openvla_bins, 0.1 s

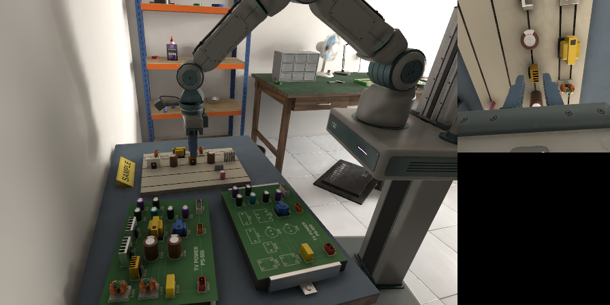R -109 -7 802, -4 89 45, -24 -45 86, 28. Camera 423, 4 -89 -45

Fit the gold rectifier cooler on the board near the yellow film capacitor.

127 134 131 128 128 128 66
